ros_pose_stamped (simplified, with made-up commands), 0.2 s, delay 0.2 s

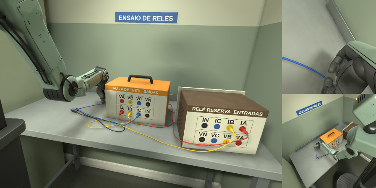R 724 -100 863, 5 -17 -98, 96 29 0, 4, tips 22 39 129, 24 74 131, 8 52 90, -14 49 80. Base. Camera -319 -316 1271, 95 -4 -31, -3 -100 4
pose: {position: {x: 0.7236, y: -0.0996, z: 0.8628}, orientation: {x: 0.595, y: 0.799, z: -0.054, w: 0.073}}
gripper: {position: 0.0045}
thumb: {thumb_x: 0.0224, thumb_y: 0.0393, thumb_z: 0.1286}
index: {index_x: 0.0238, index_y: 0.0735, index_z: 0.1306}
middle: {middle_x: 0.0080, middle_y: 0.0522, middle_z: 0.0896}
ring: {ring_x: -0.0135, ring_y: 0.0487, ring_z: 0.0796}
base: {forward: 0.0000, left: 0.0000, turn_left: 0.000}

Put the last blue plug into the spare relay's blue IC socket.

pose: {position: {x: 0.7236, y: -0.0984, z: 0.8454}, orientation: {x: 0.591, y: 0.802, z: -0.050, w: 0.069}}
gripper: {position: 0.0049}
thumb: {thumb_x: 0.0223, thumb_y: 0.0385, thumb_z: 0.1287}
index: {index_x: 0.0234, index_y: 0.0737, index_z: 0.1306}
middle: {middle_x: 0.0080, middle_y: 0.0522, middle_z: 0.0897}
ring: {ring_x: -0.0135, ring_y: 0.0487, ring_z: 0.0793}
base: {forward: 0.0001, left: 0.0000, turn_left: 0.000}
